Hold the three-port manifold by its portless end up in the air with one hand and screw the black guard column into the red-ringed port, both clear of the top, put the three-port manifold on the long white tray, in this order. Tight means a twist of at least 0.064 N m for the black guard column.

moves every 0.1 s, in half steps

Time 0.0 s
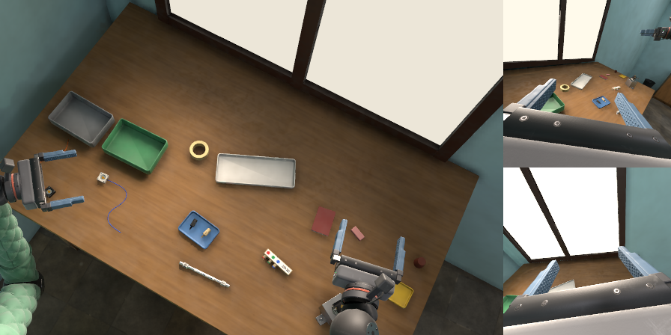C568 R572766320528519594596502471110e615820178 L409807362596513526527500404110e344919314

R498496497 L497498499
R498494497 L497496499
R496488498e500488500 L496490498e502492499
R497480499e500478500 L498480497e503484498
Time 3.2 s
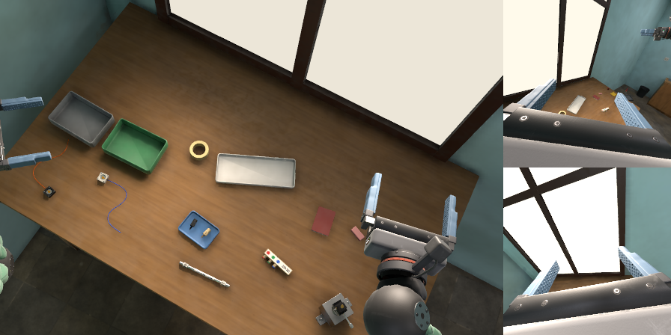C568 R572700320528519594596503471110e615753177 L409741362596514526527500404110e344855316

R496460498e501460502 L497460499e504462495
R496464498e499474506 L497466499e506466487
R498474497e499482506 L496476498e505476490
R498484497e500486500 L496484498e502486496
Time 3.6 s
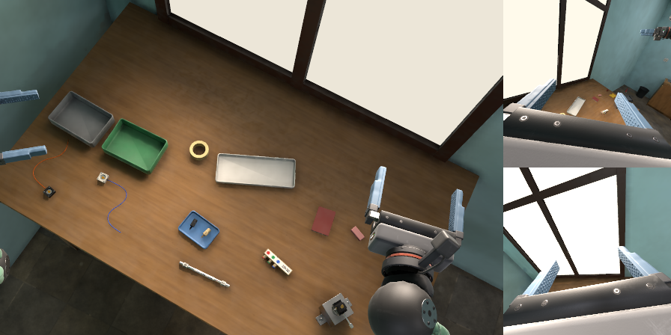C568 R572694320528519594596503471110e615748178 L409735362596514526527501404110e344847314

Re501488497
hold
hold
hold
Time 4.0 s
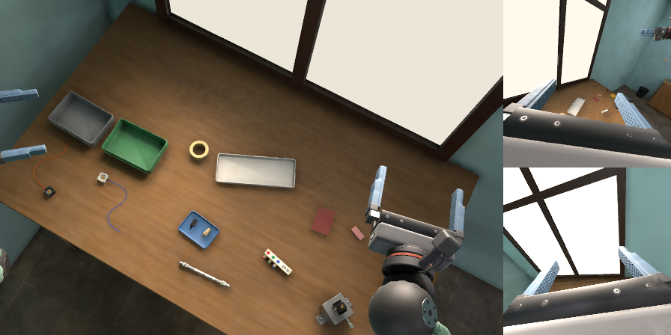C568 R572694320528519594596503471110e615748178 L409734362596514526527500404110e344847314

hold
R483500497499496506500 L502504496504504502496
R470506498497492514495 L509514496506508506493
R454514499495488525500 L515524497508512509500
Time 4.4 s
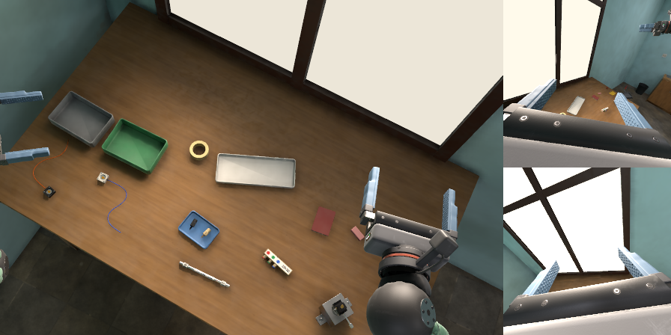C568 R569695320523522595596509475110e615747178 L411737362596515523523504403103e343847313

R445520500494484530493 L518530498512514511500
R442520499491484534500e502490506 L522534497513516513497
R447518499490486535497e503488505 L525536498514518515493
R449514495490488535500e503490505 L525536498515518512500
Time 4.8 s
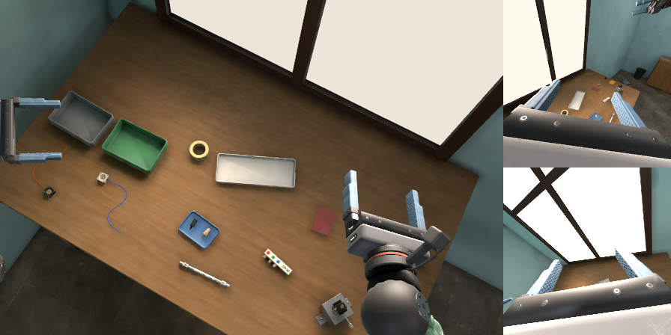C568 R557700321506532595593532483100e616745179 L416744362596523513510516402096e341847312

R448514493491488537500 L525538498515518512497
R450508492488490537500 L524538496512518511500e502500499
R448506491487492535495 L523538495513520513496e502500499
R449500488487492535500 L523536495512520511500e500498500
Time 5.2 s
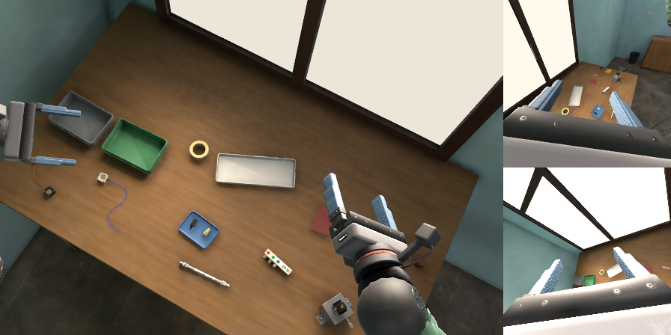C568 R547702319490540591583554485095e616743181 L422753362595531502494525403089e341848311

R448500486484492534500 L523538495514518510497e497498502
R447496485481494534500 L524538494514518510500e498500504
R443492482480496532495 L523538492515518512496e497496507
R440492482479498530500 L522536493515518512500e495494508
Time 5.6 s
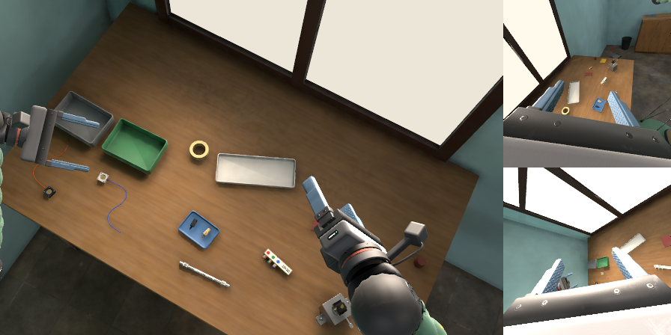C568 R536702316476547585567571479090e618747192 L428762360592539493479534408082e340848311

R437492481479498526500 L519536492512518511497e497494509
R435490478477498523500 L521536491512520511500e493490512
R435490478474498519495 L521536491515520512496e474482515
R433492477470500517500 L520536490515520512500e472482516
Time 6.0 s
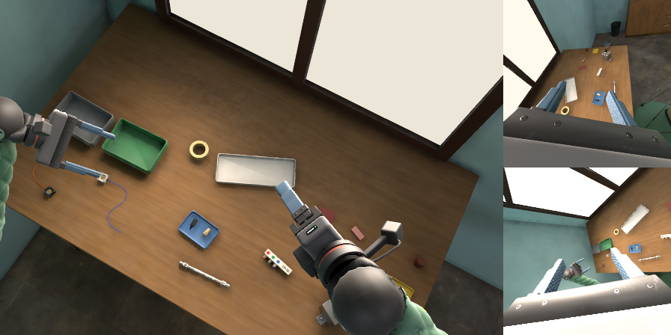C568 R523701312467557575555576466085e618748209 L433770359586548484462540417075e337846312

R434496479470502512500 L518538491515520512497e482486516
R438500478471504507500 L517536493515518512500e471478521
R441502479469506504495 L518534491515518512496e454468528
R441506479468510499500 L515536490515520512500e467470526
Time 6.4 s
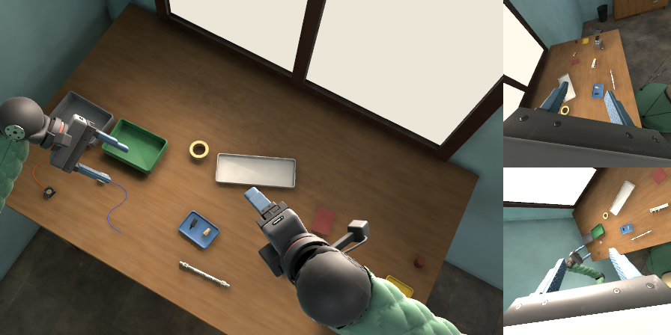C568 R511701308467571562550569447080e617742231 L438779357579557478448545428068e329841316

R444512484470512498500 L516536492514520510497
R451518487471516495500 L517536493515518512500
R457524490471518493495 L516536492515518512496e487476528
R462526494475522490500e479450564 L514536493515518512500e485474529
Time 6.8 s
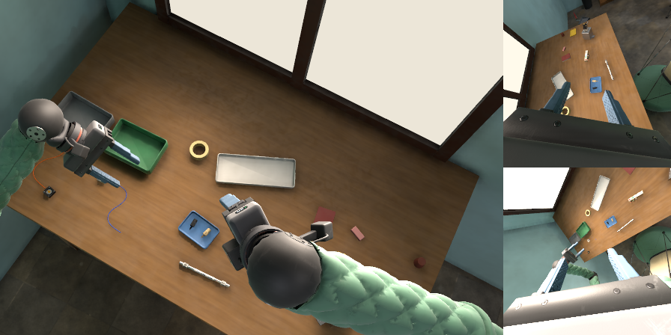C568 R501706306477584549545553428075e612732250 L442787356570566474434546441061e326837320

R462534496475524490500e484438541 L514538493515520512497e493480526
R467540500475524490500e488434522 L516536492514520510500e489472531
R472548504476526492495e488440518 L516536495515520512496e478460536
R478556510477528494500e486458523 L514538496515518512500e488468532
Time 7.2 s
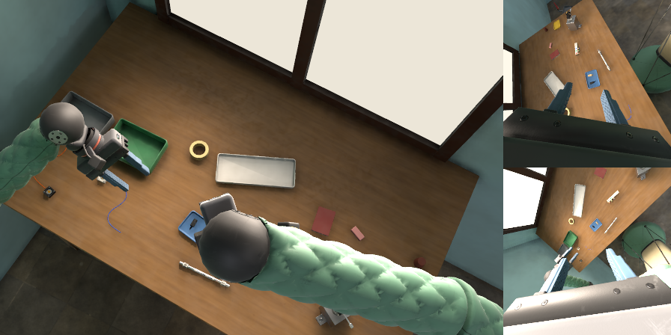C568 R495716307492593535532536412070e609718256 L446796355560575472422546457054e322831326

R482564512478528493500e488468522 L514538496514518510497
R485572514480530494500e486490530 L517540496514518510500
R487576516480530494495e486498533 L517536496515520512496e507476529
R489586517479530497500e488514532 L516536495513520513500e505474530
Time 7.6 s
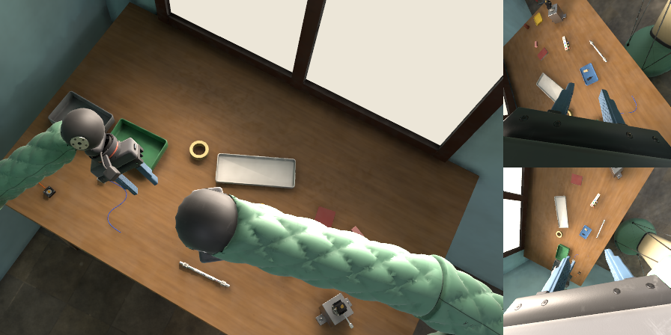C568 R492733311502598520513520403065e606712262 L449805355549583472413542473047e323827331

R492592517479530497500 L516538495514518510497e514484525
R495598515480530499500 L517538493514518510500e520494520
R497602514482530498495 L518536495514520510496e516482528
R503602512483530497500 L518536495514520510500e515478526
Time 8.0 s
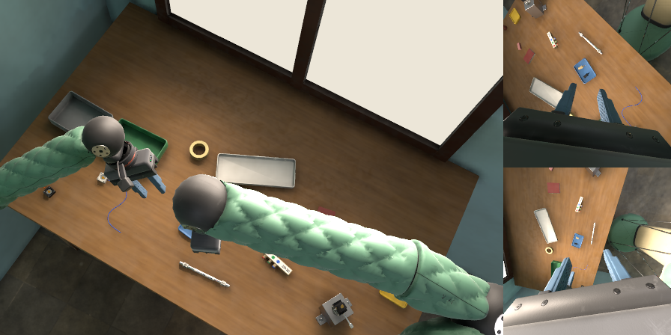C568 R492755315507600504490505401060e604720269 L453814354538589474408537490040e325823336

R505606511483528497500 L517538496514520510497e520484523
R508606512483526497500 L517538496514518510500e517478530
R511606510485526495496 L518534495514518510496e512466537
R517606508486526493500 L517536496514520510500e518472531
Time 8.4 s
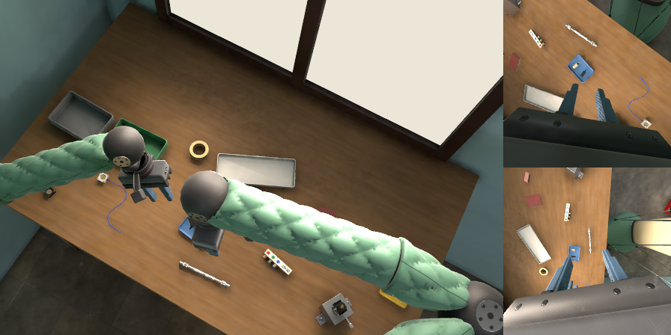C568 R494779317510599490471494405056e603733271 L458822354528594479405530507033e327818342

R523604506487524492500 L517536496514520510497e529488522
R529606507488522489500 L518536495514520510500e533496517
R533604507490520488495 L518534495514520510496
R539598508490520485500 L517532496512518511500
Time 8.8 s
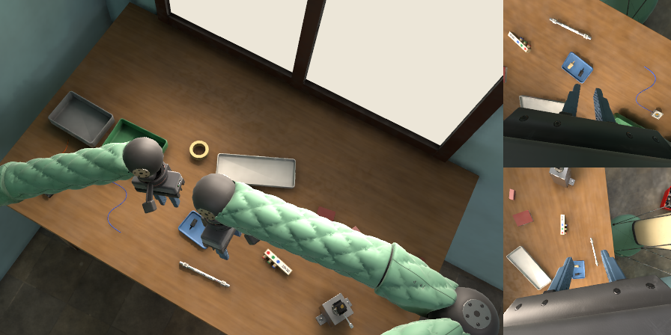C568 R501801319515597479455488412051e603744271 L462830353518597485405521523026e332816346

R547598505491520482500e496536498 L517534496513518513497
R554594505492518481500e498502504 L517534496515520512500e530476528
R558588505491514479495e498498504 L515532497514520510496e524460537
R565584505492514477500e496514505 L512532500515520512500e527468530
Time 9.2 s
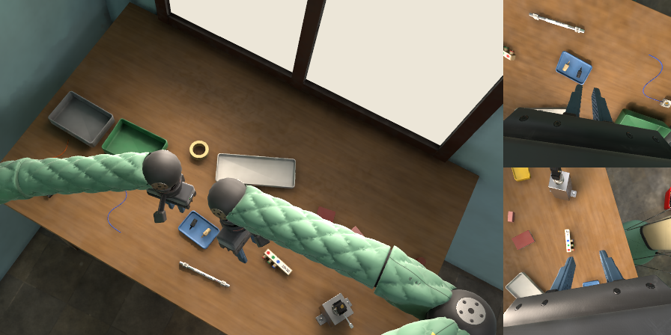C568 R513822321526592470442489419046e603747270 L465838353507599493408509538019e338811351

R572584503492514474500e495512508 L512534500513520513500e535486520
R579578501494512473500e493500512 L517540496511516510500
R579572501492510474500e492484520 L520548494509512506500
R564568499495508477500e488492525 L521560491
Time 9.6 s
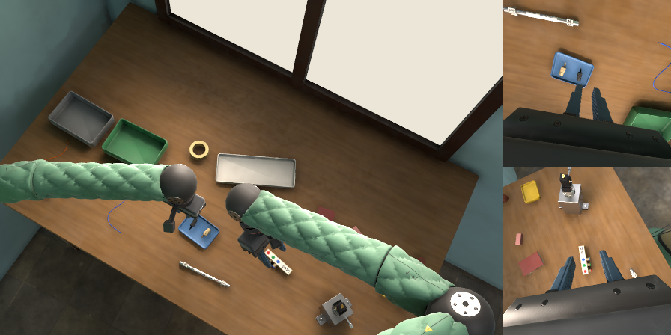C568 R530839321539584462434497425046e602747271 L470848352500600500413500548019e344811354

R543566500496506483497e485512524 L522566490
R519566500498502489497 L520560490
R501560502501500497497 L513538494
R494552502 L504520495
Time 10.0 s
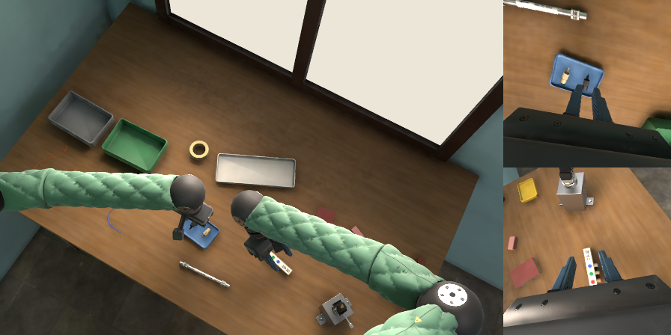C568 R534854322543581460432499426043e599751275 L473860351500600500412500548019e348815351

R496538501 L501504497
R497516499
R497502499
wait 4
R496496498
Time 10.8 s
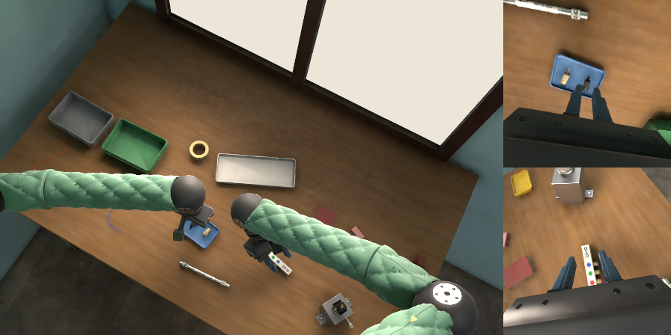C568 R534857322543581460433500426043e598754275 L474860351500600500412500548019e348816351

R496494498 L496494498
R496494498
hold
hold
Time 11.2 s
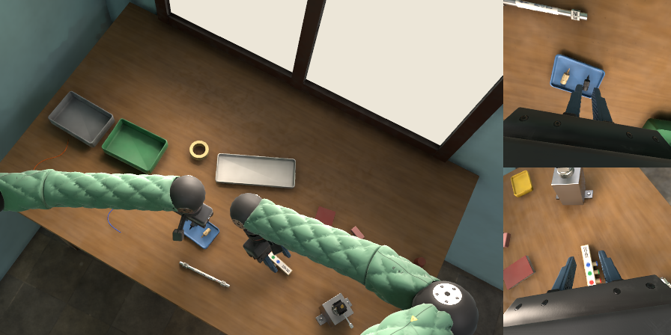C568 R534857322543581460433500426043e598754275 L473859351500600500412500548019e348816351

hold
R502506499499500498495 L500504500
R507514496499500498491 L500510500
R512522492 L500516500
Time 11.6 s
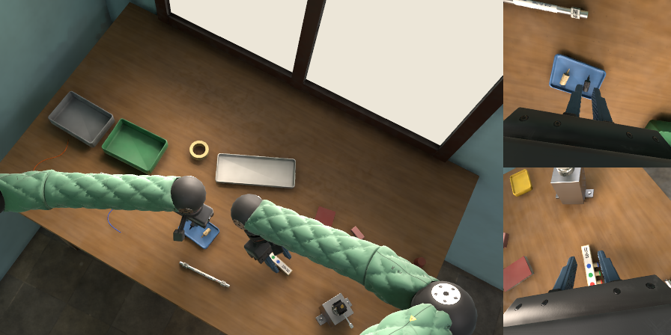C568 R535859321544580460433500426034e598755275 L474861351500600500412500548019e348816350

R514526488502500499491 L501518502
R513526487 L500520500
R511522488 L499518498
R508516490 L499514498
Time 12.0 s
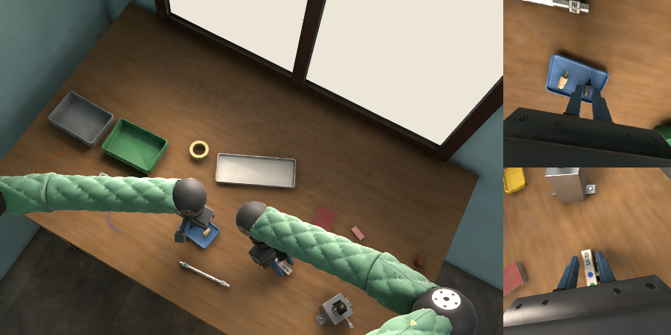C568 R538865319544581460433500426031e599757273 L474866351500600500412500548019e348818349

R505510492 L499510498
R501504494e497498507
R501500497e497498507 L497500499
hold
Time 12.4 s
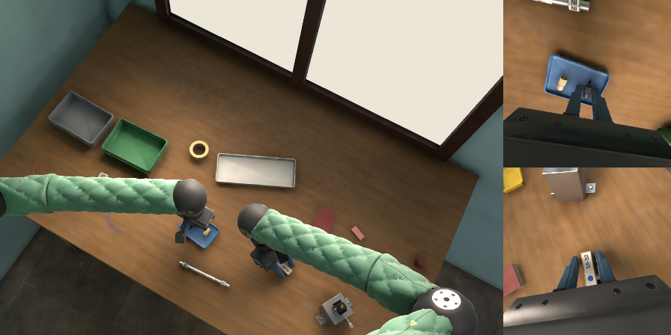C568 R539867318544581460433500426031e599757273 L474867351500600500412500548019e348818349

hold
R497496499500500500469 L499496498500502500481
hold
hold
R498498497
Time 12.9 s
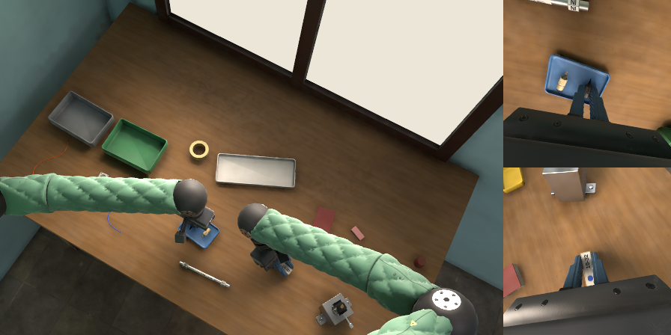C568 R539867319544581460433500426017e599757273 L474867351500600500413500549011e348818349

hold
hold
hold
R497486499501502502500 L499486498501502497500
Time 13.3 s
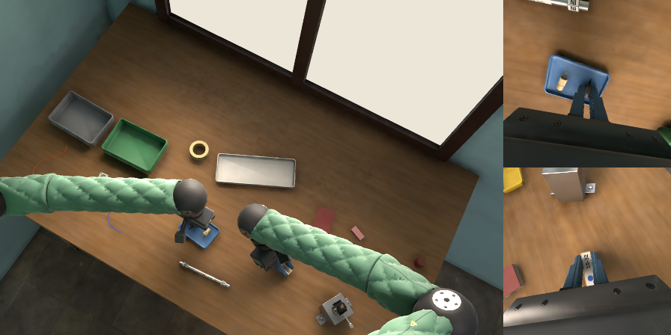C568 R539866318544581460433500426017e599757272 L474867351500600500413500549010e348818349

R497472499502504503500 L499472498498504494500
R496454501503506508500 L500454500499506491500
R491442504506508513500 L499440503498508487500
R479438516509514518500 L502432511497514481500e478476514
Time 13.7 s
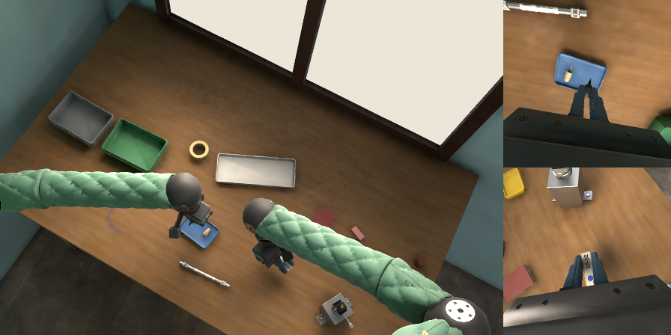C568 R537857319535585461429498430017e603754268 L475857352508600499416508554010e346816350

R470438527509518521500 L503432519496518476500e469474515
R465436537509520525500e508480490 L504430528496520472500
R462434541510522527500 L504426531496522469500
R460434541511522528500 L504426531499522469500
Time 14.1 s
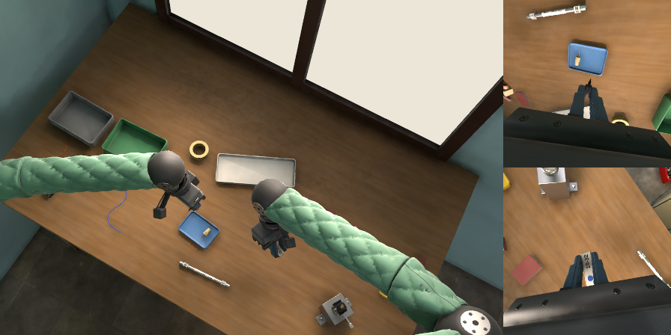C568 R530844328513592464420488441017e606749263 L476842358528596493429525566010e337810352

R460434541510522529500 L503426529501520468500
R461432540510524529500 L504426528503520467500
R460430541508524531500 L504424531504520466500
R460432541507524529500e500494500 L504424531504520466500
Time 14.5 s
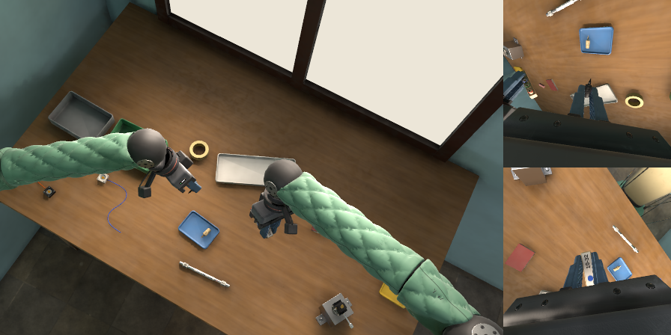C568 R522829336487595470415474454017e608747259 L477826365548587490447538576010e330806352

R459434543507524529500 L503424529504518466500
R459432543507522529500 L503424529505518468500
R460432541505522530500 L503426529507518467500
R461442540504522531500 L503436529509516466500
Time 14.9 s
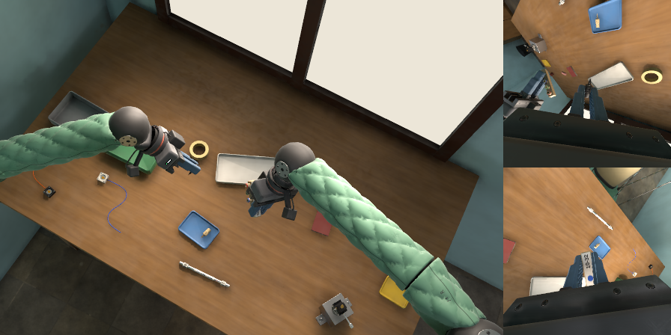C568 R514816346463590478416457467017e609746257 L478811371566574486468545584010e324804351

R465454537504522531500 L503448527509516466500
R467464534504522531500e499516498 L503460522509514466500
R467466534504522531500 L503466522510514465500
R469468532502522532500 L500468522513512465500
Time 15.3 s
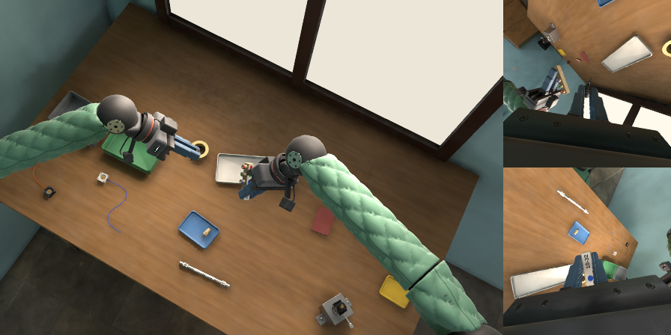C568 R507808353441579487423439479017e609749256 L479803377581556483489544589010e320807348

R470470531502522532500 L500466522513512465500
R470470531502522532500 L501466523513510465500
R469468532499520532500 L501466521513510465500
R469468532500520533500 L500466522513508465500
